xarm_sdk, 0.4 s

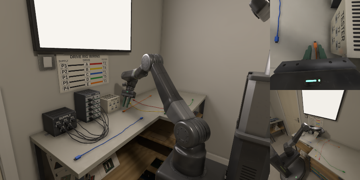R 624 -211 47, -6 50 -86, 99 11 0, 23. Base. Camera -85 652 459, 56 -79 -25, -81 -59 2
arm.set_servo_cartesian([623.9, -210.9, 46.7, -179.8, -30.3, 96.2])
arm.set_gripper_position(178)
base.move(0.0, 0.0, 0.0)

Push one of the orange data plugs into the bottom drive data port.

arm.set_servo_cartesian([624.5, -208.3, 40.7, -180.0, -29.9, 96.7])
base.move(0.1, 0.0, 0.0)
